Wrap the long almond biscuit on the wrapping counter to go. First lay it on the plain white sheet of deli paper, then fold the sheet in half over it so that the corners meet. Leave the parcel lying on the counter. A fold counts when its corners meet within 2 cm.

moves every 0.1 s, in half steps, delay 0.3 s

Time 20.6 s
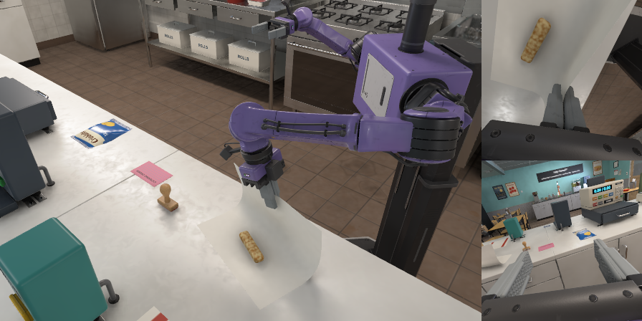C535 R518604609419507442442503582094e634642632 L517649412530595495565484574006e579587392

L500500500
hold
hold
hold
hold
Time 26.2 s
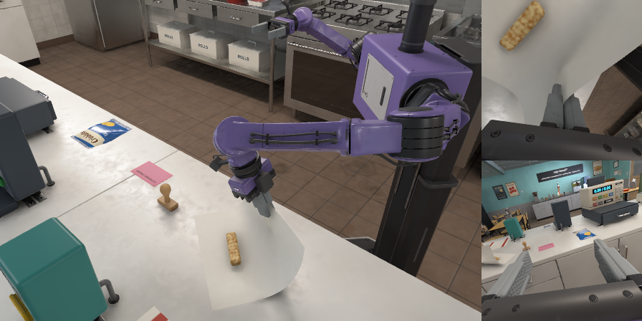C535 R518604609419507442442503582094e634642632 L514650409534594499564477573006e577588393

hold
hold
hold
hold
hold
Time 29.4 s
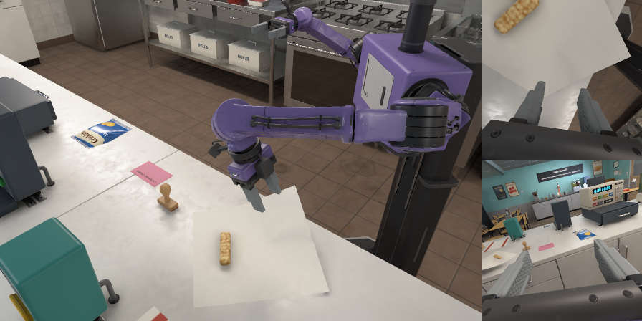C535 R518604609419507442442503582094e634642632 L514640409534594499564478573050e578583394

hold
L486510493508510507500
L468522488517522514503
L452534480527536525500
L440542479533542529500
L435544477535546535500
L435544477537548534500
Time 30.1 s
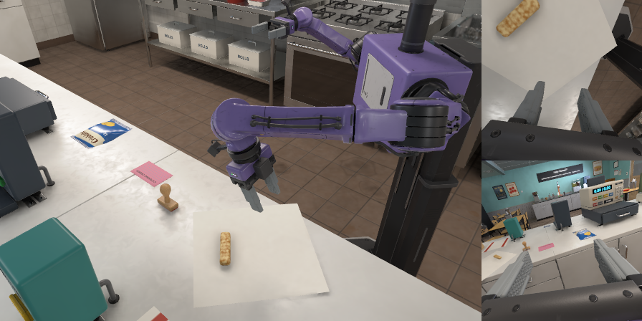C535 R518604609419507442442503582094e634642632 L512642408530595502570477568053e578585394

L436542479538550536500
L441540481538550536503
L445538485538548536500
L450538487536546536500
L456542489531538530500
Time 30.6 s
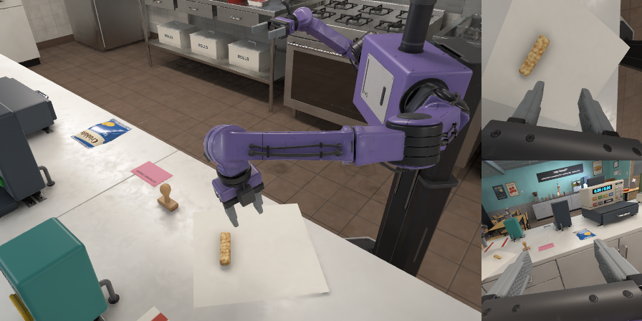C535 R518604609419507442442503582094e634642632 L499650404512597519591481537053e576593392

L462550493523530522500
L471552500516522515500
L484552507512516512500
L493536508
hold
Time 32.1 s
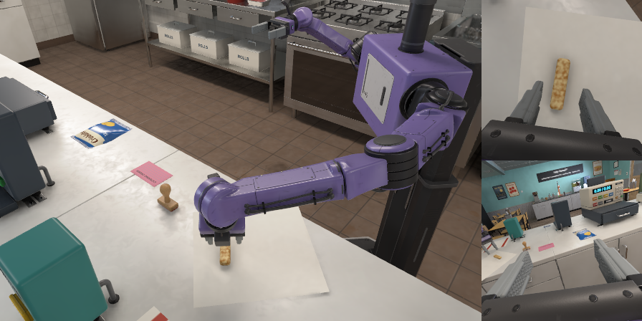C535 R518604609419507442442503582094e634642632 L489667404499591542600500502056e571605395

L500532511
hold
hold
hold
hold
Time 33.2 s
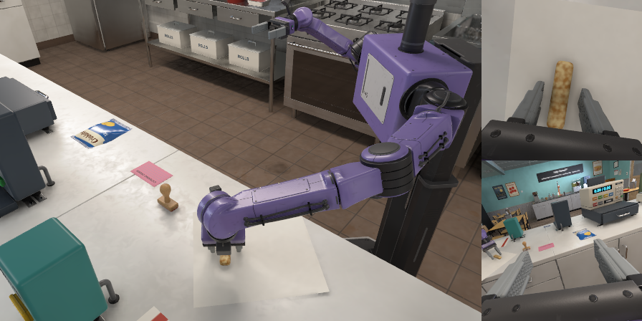C535 R518604609419507442442503582094e634642632 L489677407499591542600500502052e570609395

L500500500500500500497
L500500500500500500497
L500500500500500500497
L500500500500500500497
L500500500500500500497
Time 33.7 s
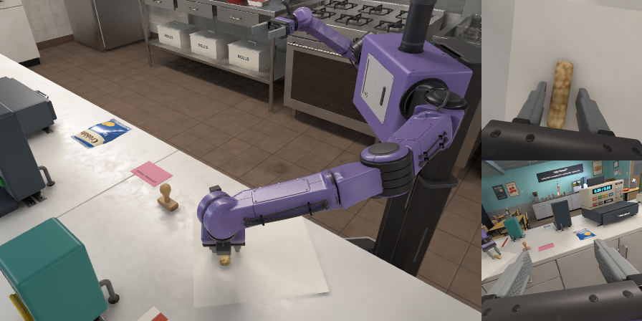C535 R518604609419507442442503582094e634642632 L489677407499591542600500502044e570609395

L500500500500500500497
L500500500500500500497
L500498500500500500497
L500498500500500500497
L500498500500500500497
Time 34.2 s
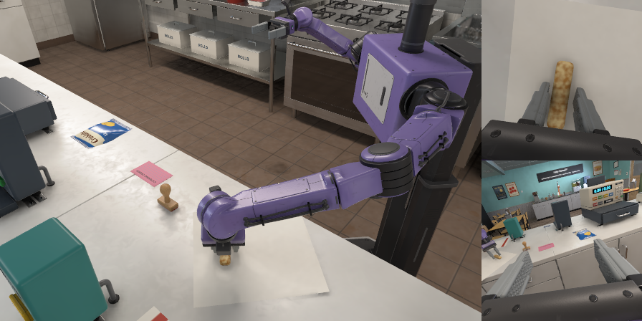C535 R518604609419507442442503582094e634642632 L489677407499591542600500502037e570609395

L500500500500500500497
L500500500500500500497
L500500500500500500497
L500500500500500500496
hold
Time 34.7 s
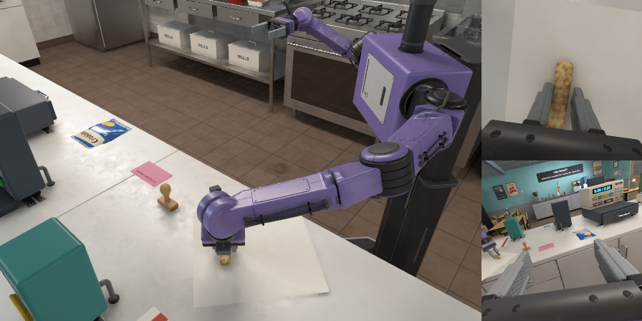C535 R518604609419507442442503582094e634642632 L489677407499591542600500502029e570609395

L500500500500500500497
hold
L500500500500500500497
L502496499500498500497
L503492501500498500497
L507490501500492500497
L514492502500486500497
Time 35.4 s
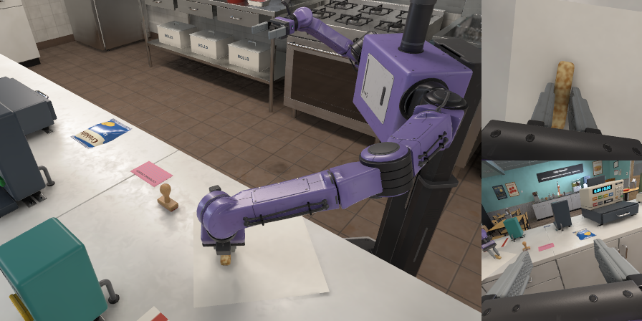C535 R518604609419507442442503582094e634642632 L489677407499591542600500502025e570609395

L517498503500484500497
L514504502500486500497
L510508502500492500522
hold
hold
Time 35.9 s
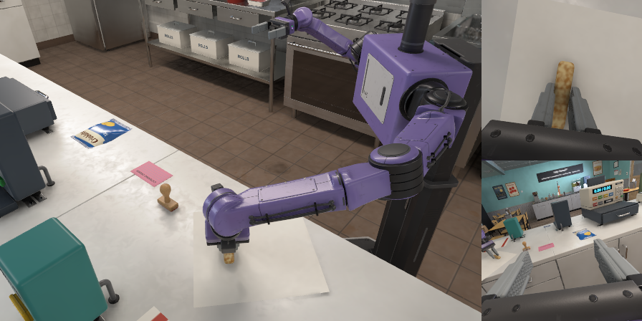C535 R518604609419507442442503582094e634642632 L491676408496591542600500510024e575608391

hold
L500504500
L500510500
L500514500
hold
L506506499500494500500
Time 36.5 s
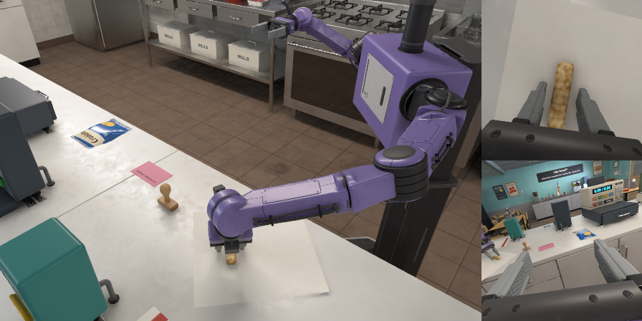C535 R518604609419507442442503582094e634642632 L491677408496591542599500511046e575608391

L521506502500480500500
L535506504500468500500
L546506505500458500500
L553506505500454500500
L553506505502452499500
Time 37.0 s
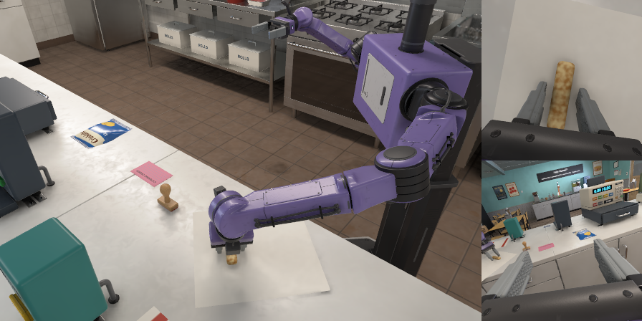C535 R518604610419507442442503582094e634642632 L492677408493591541599500516046e579608388

L553506505502452499500
L552506507502452499500
L553506507500452500500
L553506507500452500500
L551506506500454500500
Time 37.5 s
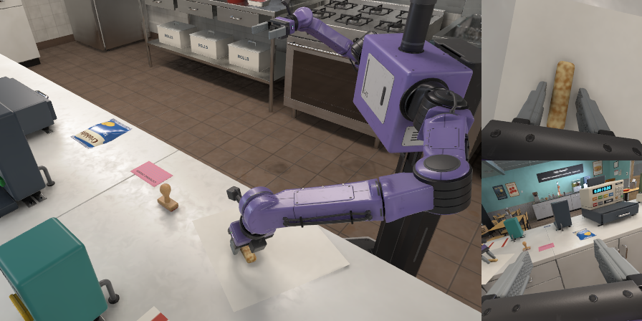C535 R518604609419507442442503582094e634642632 L502677409481591537589500546046e595608380

L548506505502458499500
L539506504502466499500
hold
L512494501
L504474500
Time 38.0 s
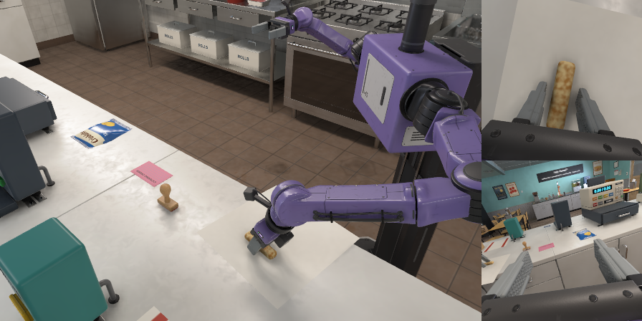C535 R518604609419507442442503582094e634642632 L512677410470591530571500570046e609609377

L504456505494500496500
L509444511481498493500
L521448523465496485500
L533458534451494478500
L540468541439494477500
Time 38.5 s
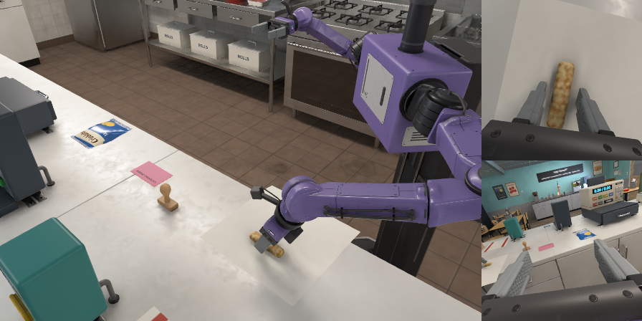C535 R518604609419507442442503582094e634642632 L514674410469591527566500575046e612609376

L547476547436492479500e431480513
L553484555432490491505
L562492564433486506500
L566498573433484521509
L571500580434484530500
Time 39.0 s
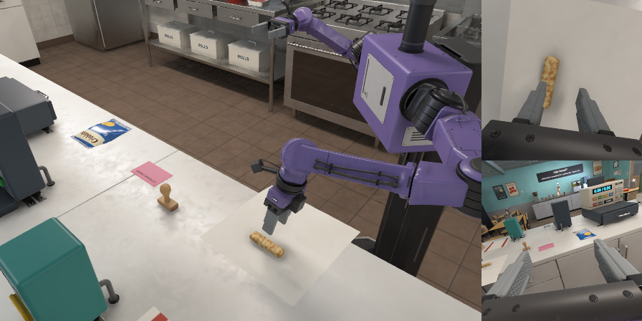C535 R518604609419507442442503582094e634642632 L521666417481598493565518574046e602605378

L573502585435486531504
L574504587435486531500
L573504585435486531505
L573504584435486531500
L566518573441488531500
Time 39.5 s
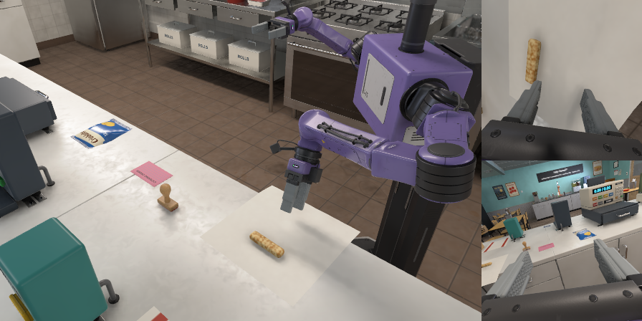C535 R518604609419507442442503582094e634642632 L534666432471581449552558563060e580598388

L553540559454492525500e389504706
L537558538469494518500e429528659
L521564521483498510500e459536608
L510552508e479532566
L503532503496500502500
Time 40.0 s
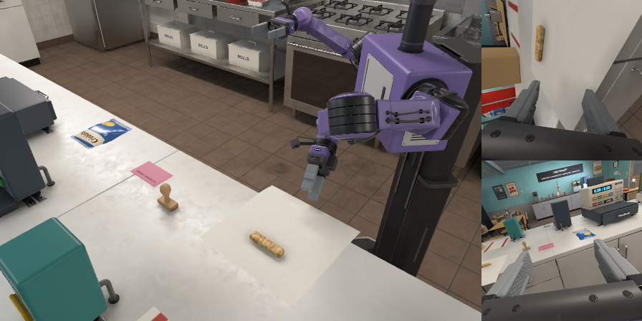C535 R518604610419507442442503582094e634642632 L547670447463548421532587538065e552593428

hold
hold
hold
hold
L493504490e501492493
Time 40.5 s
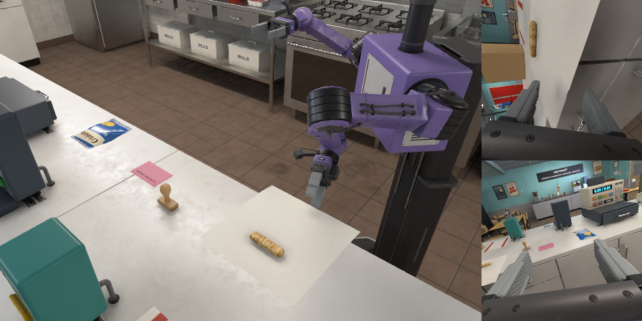C535 R518604609419507442442503582094e634642632 L549678448462542417529590532065e549597436

L486506478502502499500e505488487
L478510466
L476512461500504500500
L476512462500504500500
L480510465
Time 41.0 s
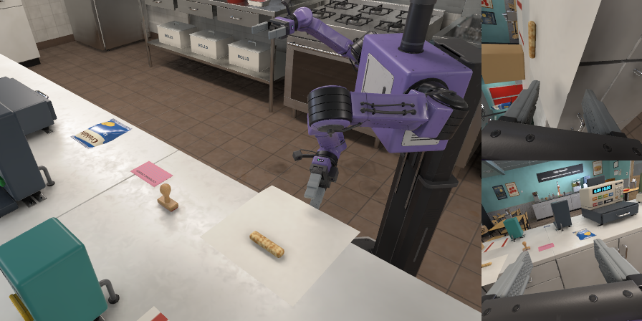C535 R518604610419507442442503582094e634642632 L547678446462542418529590533065e549596435

L486506478
hold
hold
L500500500500500500497
L500500500500500500497
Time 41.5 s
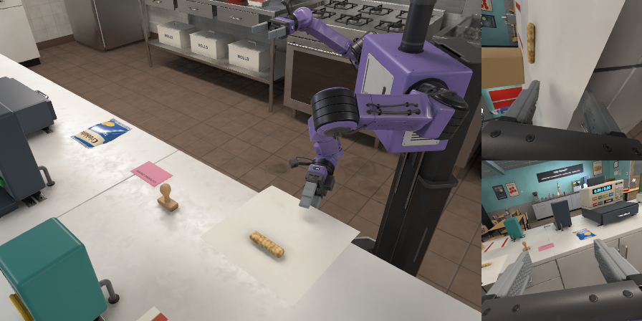C535 R518604609419507442442503582094e634642632 L544680440460542419530590532065e551595430

L500500500500500500497
hold
L500500500500500500497
hold
L500500500500500500497
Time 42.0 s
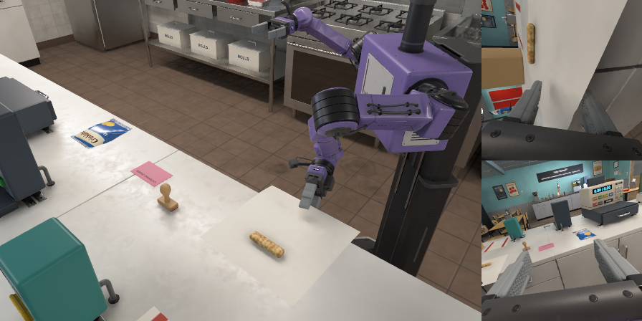C535 R518604609419507442442503582094e634642632 L543680440460542419530590532060e551595430

hold
L500500500500500500497
hold
L500500500500500500497
hold
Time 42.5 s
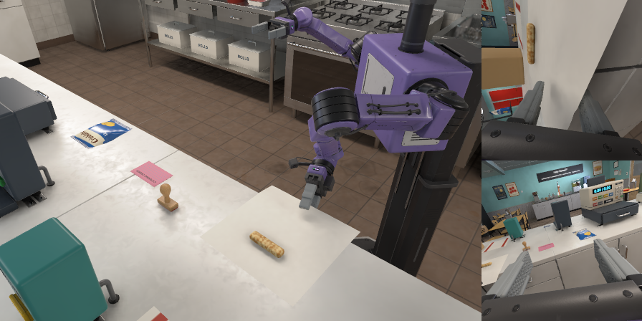C535 R518604609419507442442503582094e634642632 L543680440460542419530590532051e551595430

L500500500500500500497
hold
L502500499500500500497
hold
L502500499500500500497
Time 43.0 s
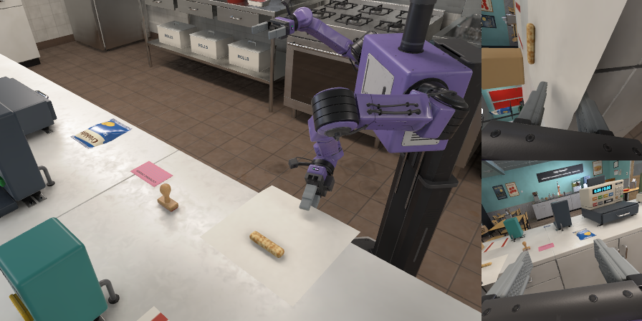C535 R518604609419507442442503582094e634642632 L543680440460542419530590532045e551595430

hold
L500500500500500500497
hold
L500500500500500500497
hold
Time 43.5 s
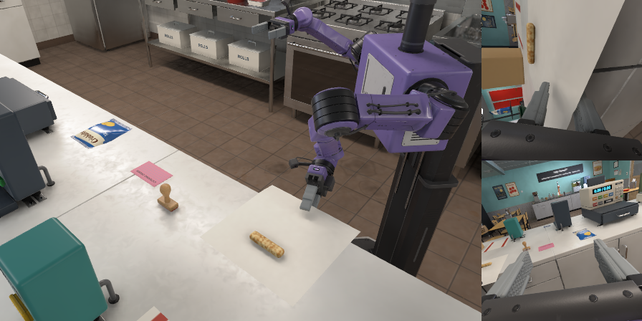C535 R518604609419507442442503582094e634642632 L544680440460542419530590532035e551595430

L500500500500500500497
hold
L499500498500500500497
hold
L499498498500500500497
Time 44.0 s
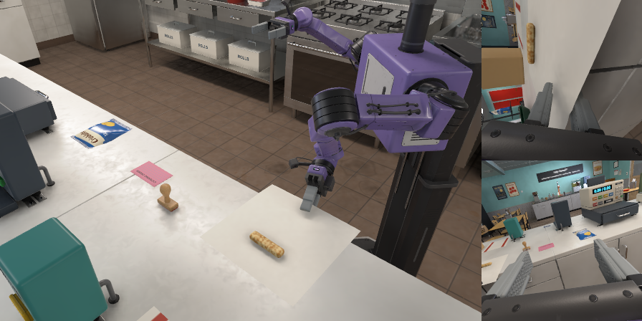C535 R518604609419507442442503582094e634642632 L544680440460542419530590532029e551595430

L500498500
L500498500500500500497
L500500500
L500500500500500500497
hold
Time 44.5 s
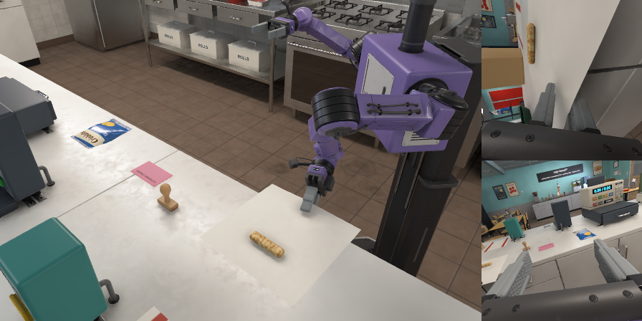C535 R518604609419507442442503582094e634642632 L544680440460542419530590532020e551595429

L500500500500500500497
hold
L500500500500500500497
hold
L500500500500500500497
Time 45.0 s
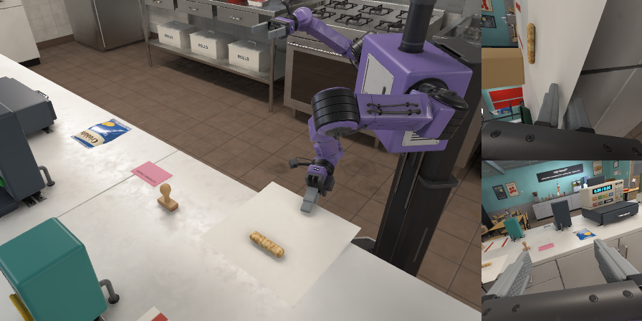C535 R518604609419507442442503582094e634642632 L543680440460542419530590532014e551595430

hold
L500500500500500500497
hold
hold
hold
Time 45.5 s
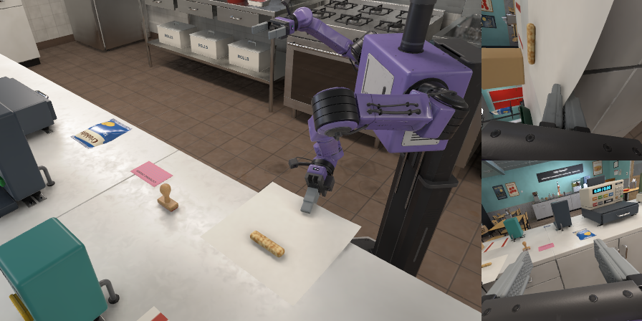C535 R518604609419507442442503582094e634642632 L543680440460542419530590532006e551595430

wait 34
L499478498505502498500
L498454495509502491500
L492428486520502482500
L486416478529500472500
L474408468539500465500
L467408460546500460500
L462418460550502456500
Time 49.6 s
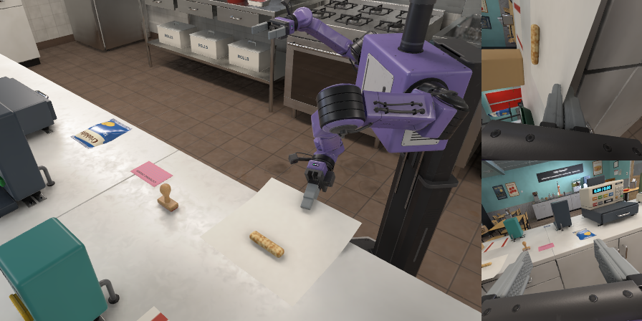C535 R518604610419507442442503582094e634642632 L543673439462549422535586537006e557587418

L463428462553502452500
L463438462556500449500
L460442461555500447500
L458450455557500446500
L454460451558500448500
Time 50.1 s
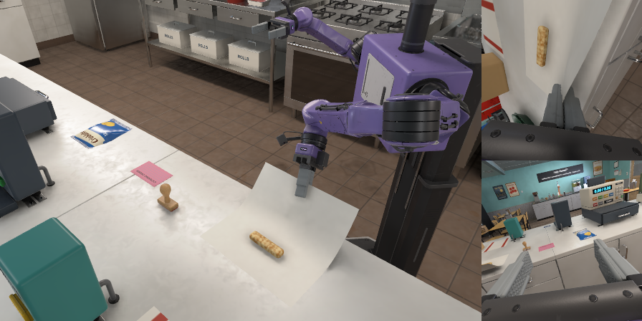C535 R518604609419507442442503582094e634642632 L536657432481580442557557560006e582584391

L445476441558500450500
L434490431559500451500
L429510425560500453500
L426526424559500456500
L429550425545500469500
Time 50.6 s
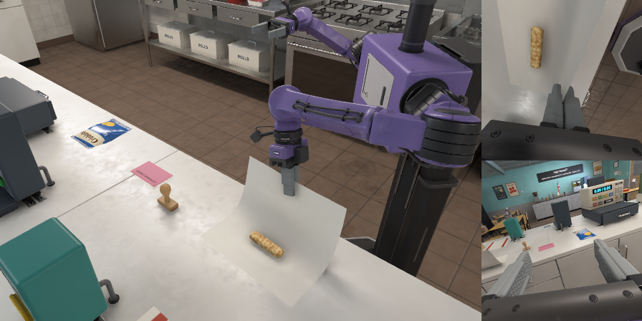C535 R518604609419507442442503582094e634642632 L527648422514596477568507573006e587586387

L430566428530500484500
L442574439515498495500
L456568450507498501500
L474546468
L488526483
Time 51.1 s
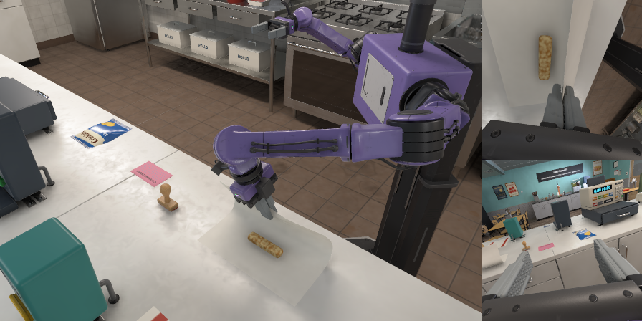C535 R518604609419507442442503582094e634642632 L515654409537592508565468569006e576590393

hold
hold
hold
hold
hold
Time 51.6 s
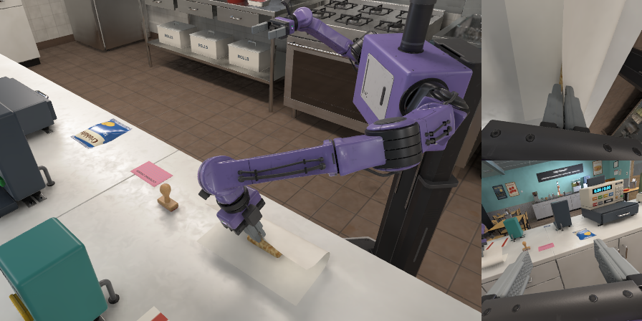C535 R518604609419507442442503582094e634642632 L509663403537592512564466568006e571595396

L492504493500490504500
L486510484496482511522
L480522474489480520500
L478532470483486530518
L479542472479492536500
L480544476477496541510e553522457
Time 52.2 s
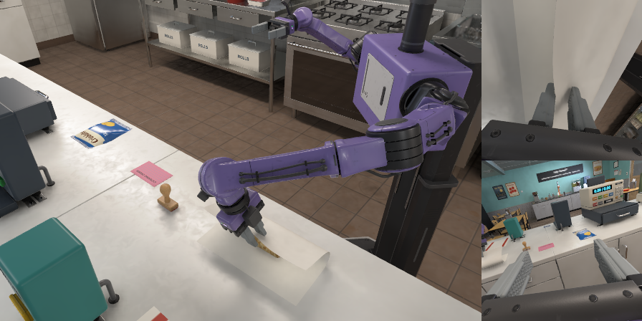C535 R518604609419507442442503582094e634642632 L507664401532594512561470573028e572596395

L485544481475498542500
L486542484475500542503
L490540487474500540500
L492536493477502537500
L497526497484500527500
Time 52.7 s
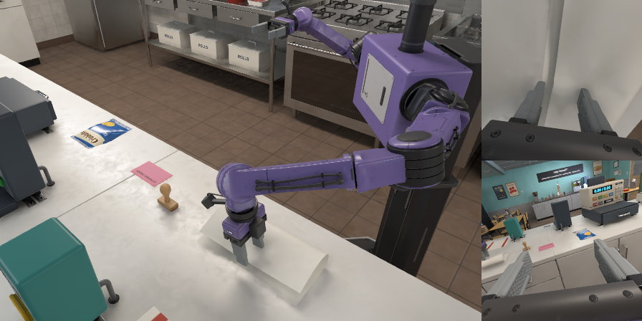C535 R518604609419507442442503582094e634642632 L504673396506600497563498578054e581599387

hold
L501504502496500506500
L500502500
hold
hold
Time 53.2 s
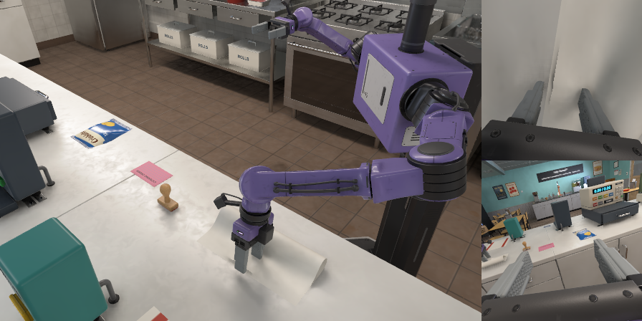C535 R518604609419507442442503582094e634642632 L503677395489599487561517577054e588602384

L509504509496500502473
L515506519495500504460
L523508527496500502461
L521506528502500499485
L516504521
L509504511506500495500
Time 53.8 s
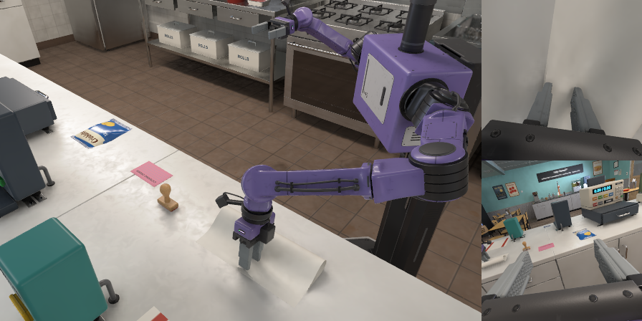C535 R518604609419507442442503582094e634642632 L504678397488598485561519577005e589602383

L504504505516500486500
L503506503529500476500
L503504501542500466500
L503502501550500460500
L500498500554500458500
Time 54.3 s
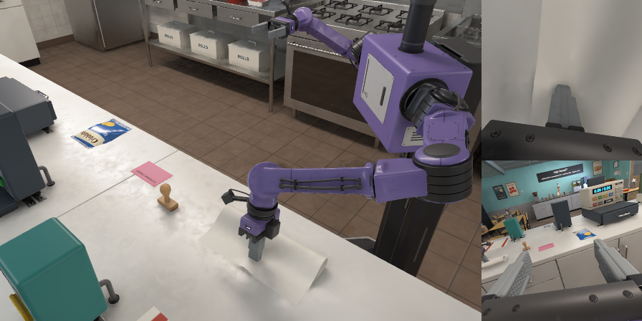C535 R518604609419507442442503582094e634642632 L507679400492599489562514577000e588602383

L501496502554500458512
L502494505552500459500
L507492510547500463536
L509492516534500474500
L514496518519500485525
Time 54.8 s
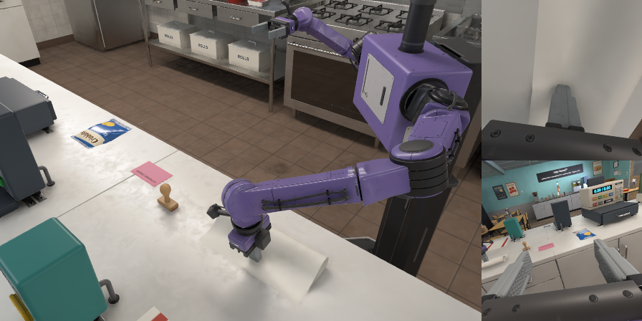C535 R518604609419507442442503582094e634642632 L507678400518596522560472575011e577604390

L520494524
L522500521503500497517
L521498521499500498500
L517502519498500501507
L513502514
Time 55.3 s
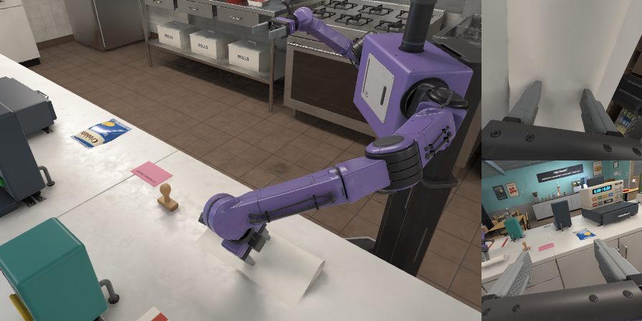C535 R518604610419507442442503582094e634642632 L509673404530587539555451568070e573604393

L509506509498500501500
L510512507484500509500
L510518508470500522500
L510526508458500532500
L508528507453500537500
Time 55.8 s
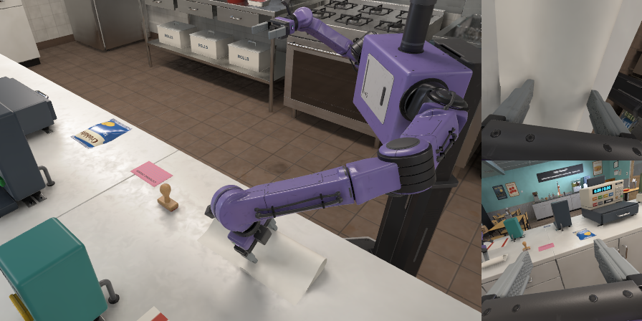C535 R518604609419507442442503582094e634642632 L512673407529588537555453569082e577603390

L505528506455500536500
L502524504462500532500
L502518504475500522500
L501508502486500513490
L504486505492500506500
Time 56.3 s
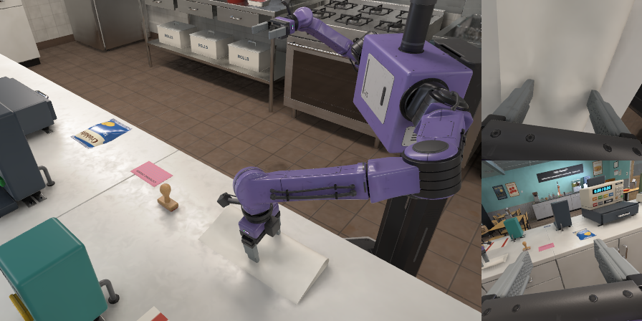C535 R518604609419507442442503582094e634642632 L513677408509599510562486577082e588601383

L507466510494500505490
L507450521492498506490
L505444531493492508494
L499454538493474510500
L491468539496454511496
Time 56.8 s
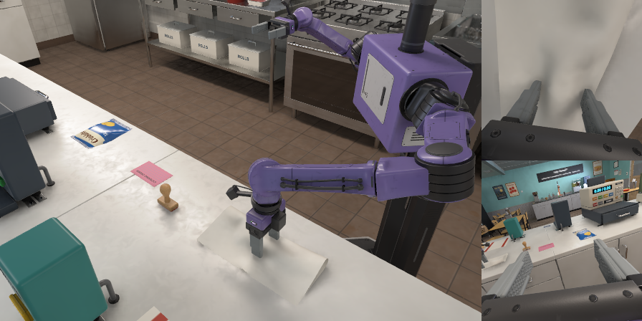C535 R518604609419507442442503582094e634642632 L514676409501600500562499578062e591600382

L484480542499438513500e485500507
L478486545499430513495e480502509
L476490548499428513500
L475490551499428513496
L475492551502428514500
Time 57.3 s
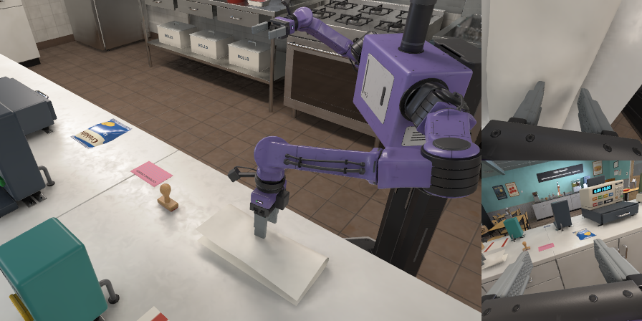C535 R518604609419507442442503582094e634642632 L513668416494600496542506591046e590599383

L476492550502428514496
L476492550500426515500
L476492550500426515495
L476492550499426513500
L476492550502428514496
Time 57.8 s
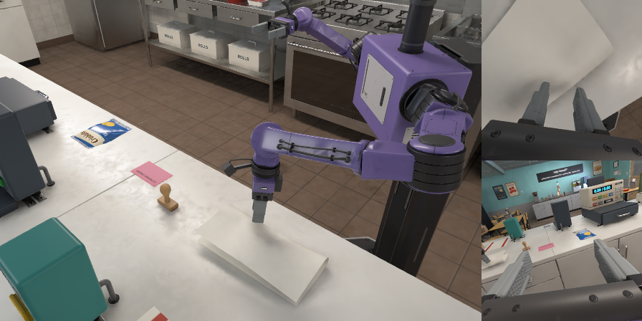C535 R518604609419507442442503582094e634643632 L508666426488599492493507599038e584598386

L476492550501428513500
L478492549500430515497
L478492545499434513500
L482492539499442512500
L488496527501458508500
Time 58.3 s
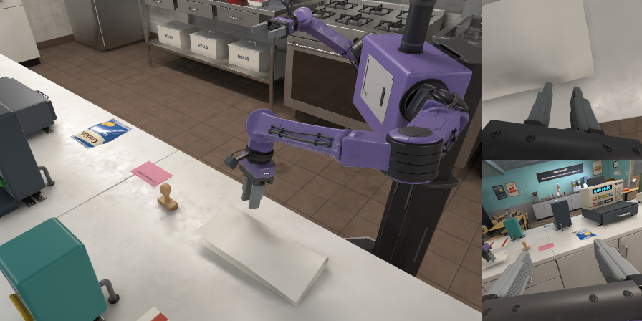C535 R518604609419507442442503582094e634643632 L504665436484598485446504584026e575597392

hold
hold
hold
hold
hold
